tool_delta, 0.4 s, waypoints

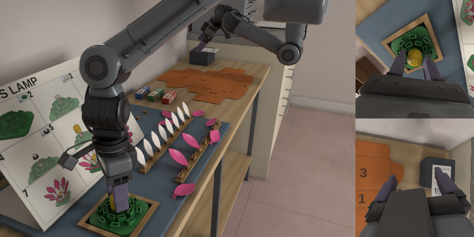R 113 380 1567, -48 79 39, 20 -33 92, 94. L -130 449 503, 0 100 0, -45 0 89, 43. Base. Camera 512, 0 46 89, 100 0 0

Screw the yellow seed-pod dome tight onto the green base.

R500500500 L500500500500500396500 B500500500
